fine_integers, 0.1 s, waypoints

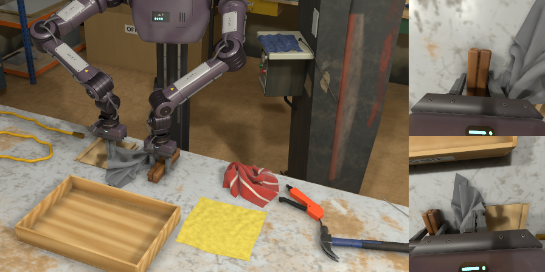R 426 -202 93, 0 0 -100, -38 -92 0, 3. L 414 -28 23, 0 0 -100, -40 -92 0, 50. Base. Camera 1946 68 1114, -85 3 -53, 2 100 3
42563,-20158,9273,-30803,6133,0,265,41442,-2760,2337,30744,-6434,-32,4966,0,0,0

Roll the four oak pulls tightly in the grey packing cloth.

42601,-20123,9273,-30879,6123,18,366,41354,-2700,2285,30806,-6405,-35,4466,3,5,2
